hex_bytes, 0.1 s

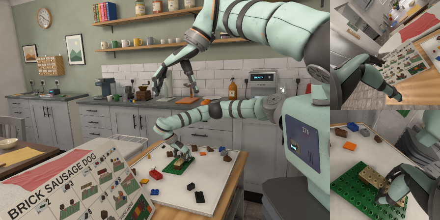R 58 500 1069, -4 96 26, 89 15 -44, 16, tips 15 19 91, 14 58 91, 5 37 54. L 24 85 591, 0 100 0, 100 0 -3, 81, tips 13 10 103, 18 -89 104, 3 -90 105. Base. Camera 1385, -1 22 98, 100 6 0

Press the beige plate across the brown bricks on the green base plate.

7F980080F800800800FC18008008008008008008008008007FB8037FF800800800000800800800800800800800800800800800800
